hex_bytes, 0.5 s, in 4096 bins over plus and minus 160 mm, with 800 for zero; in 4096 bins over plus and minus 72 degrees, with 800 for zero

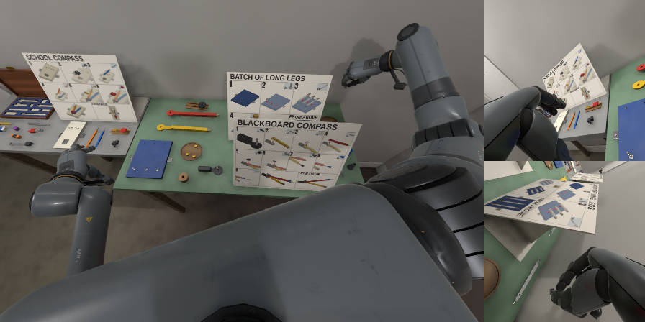R 462 464 621, 15 87 47, -97 5 22, 0, tips 25 41 123, 25 58 124, 6 34 83, -12 31 78. L -504 500 244, -27 91 33, 46 42 -79, 96, tips 17 13 122, 29 -106 123, 6 -107 125, -18 -107 121. Base. Head -18 63. Camera 675, 0 89 46, 100 0 0

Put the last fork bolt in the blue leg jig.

5C6B1B3C97AF8267E8FFA800800800800800800800800800800800800800800800800800800000800800800800800800800800800800800800800800800800800
